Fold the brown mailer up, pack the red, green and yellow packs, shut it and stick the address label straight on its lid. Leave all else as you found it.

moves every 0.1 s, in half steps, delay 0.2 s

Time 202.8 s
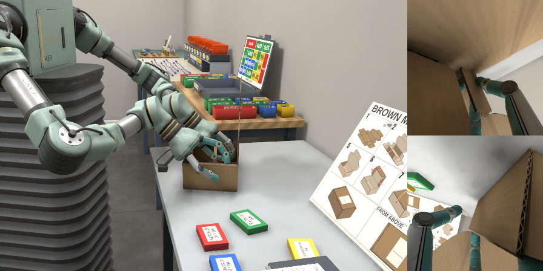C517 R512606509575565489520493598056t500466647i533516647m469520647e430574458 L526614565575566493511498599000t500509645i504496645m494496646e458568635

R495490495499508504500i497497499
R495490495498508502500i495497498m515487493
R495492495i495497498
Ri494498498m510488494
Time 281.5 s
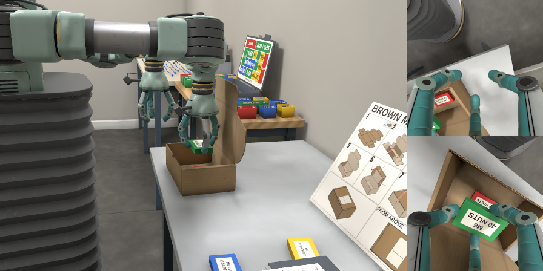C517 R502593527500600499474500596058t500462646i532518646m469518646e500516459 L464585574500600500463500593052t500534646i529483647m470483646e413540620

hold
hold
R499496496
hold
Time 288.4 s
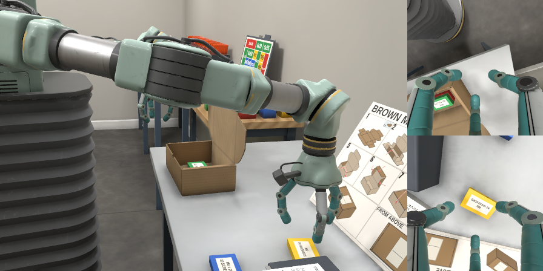C517 R556601430500600500499500600079t500453646i541523647m459524647e492525405 L464585574500600500463500593052t500534646i529483647m470483646e413540620

hold
hold
R494538501t500493500i506504500m494503500
R492576501e506540527
R490596501t500495500i505503500
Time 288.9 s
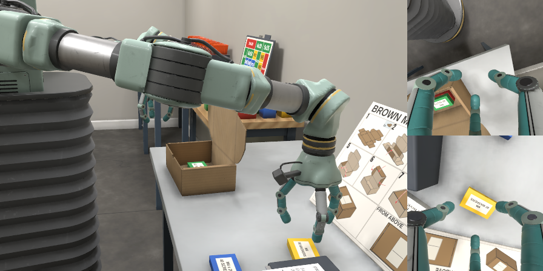C517 R557601431500600500499500600079t500453646i541523647m459524647e492525406 L464585574500600500463500593052t500534646i529483647m470483646e413540620

R494586501
R496554501
R496526501
hold
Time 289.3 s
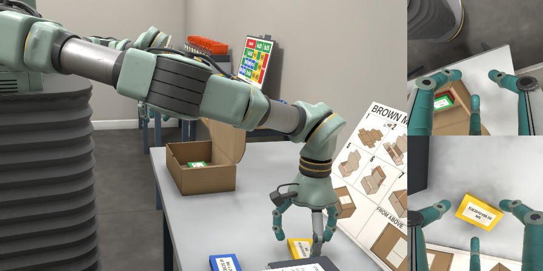C517 R556615431500600500499500600091t500447646i546527647m454526647e493533410 L464585574500600500463500593052t500534646i529483647m470483646e413540620

hold
R496498501
hold
Rt500505500i496498500m504498500
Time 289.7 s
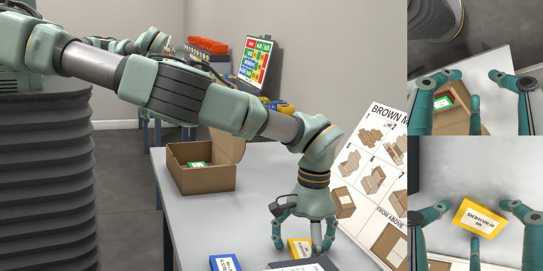C517 R556617431500600500499500600091t500447646i547527647m454527647e492533410 L464585574500600500463500593052t500534646i529483647m470483646e413540620

hold
Rt500505500i496498500m504498500
Rt500505500i496497500m504498500
Rt500505500i496497500m504498500
Rt500505500i496497500m504498500
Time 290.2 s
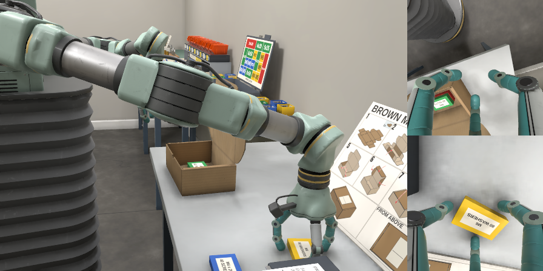C517 R556617431500600500499500600083t500452646i543525647m457525647e492533410 L464585574500600500463500593052t500534646i529483647m470483646e413540620

Rt500505500i496498500m504497500
Rt500505500i495498500m504497500
Rt500505500i495498500m504497500
Rt500505500i496498500m505498500
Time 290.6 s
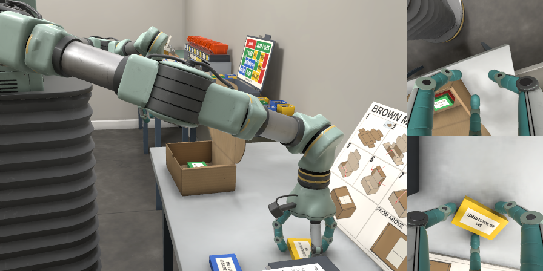C517 R556617431500600500499500600072t500458646i539522647m462522647e492533410 L464585574500600500463500593052t500534646i529483647m470483646e413540620

Rt500505500i496497500m505498500
Rt500505500i496497500m505498500
Rt500505500i495497500m504497500
Rt500501500i499500500m501499500
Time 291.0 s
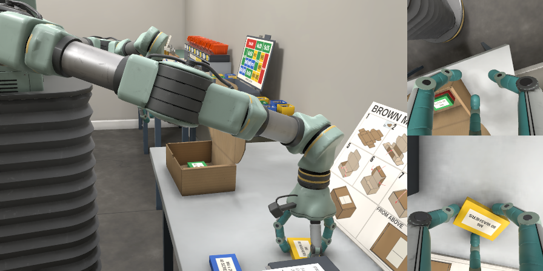C517 R556617431500600500499500600061t500463646i534520647m467519647e492533410 L464585574500600500463500593052t500534646i529483647m470483646e413540620

Rt500503499i495497499m505497499
Rt500506498i491495497m510495497
Rt500509497i488493496m513493496
Rt500508498
Rm511494497
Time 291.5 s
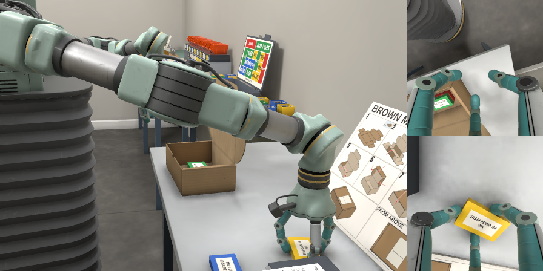C517 R556618431500600500499500600055t500466646i532518646m469518646e492533410 L464585574500600500463500593052t500534646i529483647m470483646e413540620

Rm511495497
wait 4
R496494501
hold
hold
Ri488495497
hold
hold
R496448501
R494404503
R483370520500496500500
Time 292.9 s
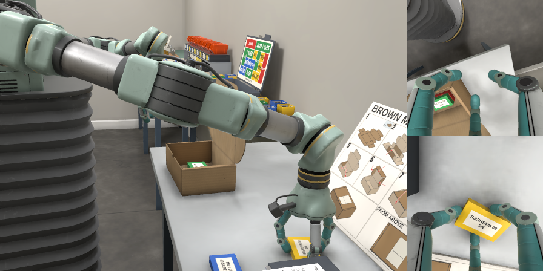C517 R556617431500600500499500600055t500467646i532518646m469518646e492533409 L464585574500600500463500593052t500534646i529483647m470483646e413540620

R465368543500494500500
R446388568500490500500e499434478
R435414587500490500500
R423446603500488500500i488495497m512496497
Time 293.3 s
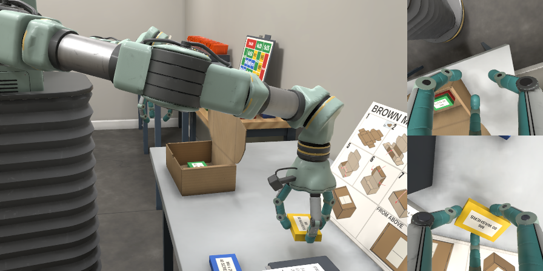C517 R553599434500600500497500600055t500467646i532518646m469518646e491522403 L464585574500600500463500593052t500534646i529483647m470483646e413540620

R414472614500488502500
R409488619500486502500
R407494623500486502500
R405496624500486500500
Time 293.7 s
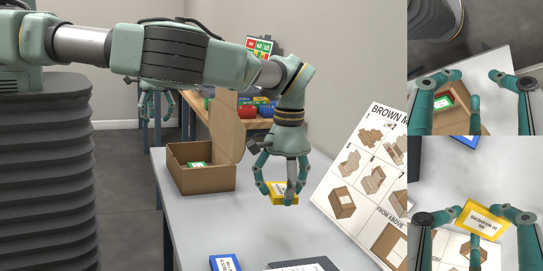C517 R542591450500600500491500600055t500467646i532518646m469518646e491517403 L464585574500600500463500593052t500534646i529483647m470483646e413540620

R406496625500486500500
R405496624500486500500
R407496623500486500500
R407496623500486502500
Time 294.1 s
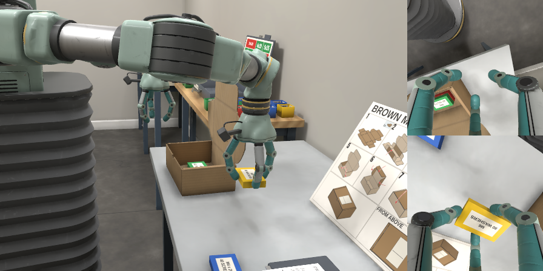C517 R527591469500600500484500599055t500467646i532518646m469518646e495516410 L464585574500600500463500593052t500534646i529483647m470483646e413540620

R410498625500486502500
R418498628500488502500
R431500632
R448502638502494500500i487496497
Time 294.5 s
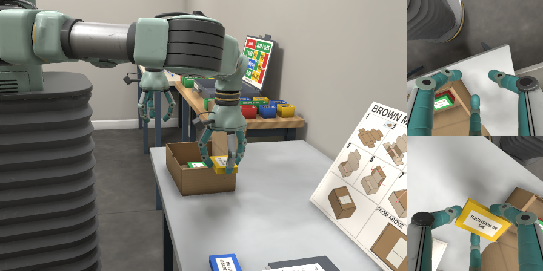C517 R513591489500600499476501597055t500467646i532518646m469518646e499515424 L464585574500600500463500593052t500534646i529483647m470483646e413540620

R459504645
R467506648
R471506643
R479504604
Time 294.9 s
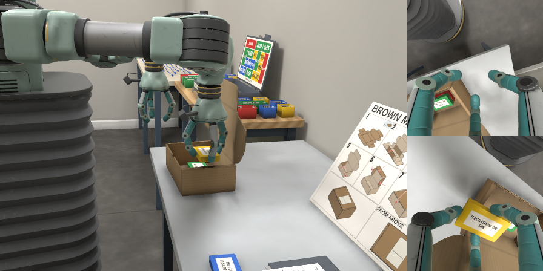C517 R505592511500600500473500596055t500467646i532519646m469518646e501516445 L464585574500600500463500593052t500534646i529483647m470483646e413540620

R488500558
hold
hold
hold
